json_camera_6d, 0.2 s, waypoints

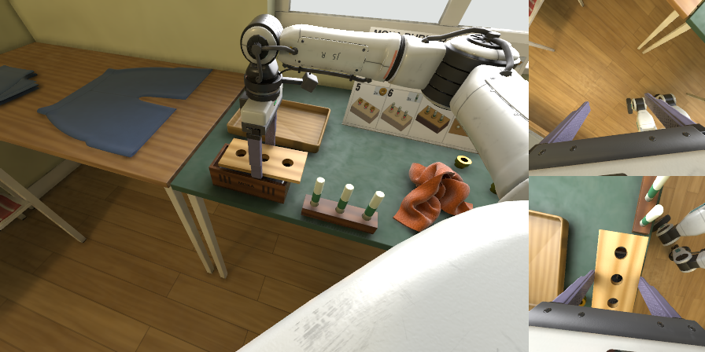R -1 -46 567, 1 67 74, -29 71 -64, 100. L -425 142 241, 0 67 74, 87 -37 34, 128. Base. Head -30 48. Camera 1288, 0 -67 -74
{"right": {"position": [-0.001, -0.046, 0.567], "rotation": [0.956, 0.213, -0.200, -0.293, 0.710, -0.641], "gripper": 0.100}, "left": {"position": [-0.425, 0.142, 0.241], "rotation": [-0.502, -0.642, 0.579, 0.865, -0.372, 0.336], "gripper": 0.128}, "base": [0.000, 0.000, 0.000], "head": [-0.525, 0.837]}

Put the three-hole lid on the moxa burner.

{"right": {"position": [-0.006, -0.044, 0.568], "rotation": [0.950, 0.233, -0.210, -0.314, 0.705, -0.636], "gripper": 0.090}, "left": {"position": [-0.424, 0.142, 0.241], "rotation": [-0.502, -0.642, 0.579, 0.865, -0.373, 0.336], "gripper": 0.128}, "base": [0.000, 0.000, 0.000], "head": [-0.525, 0.837]}
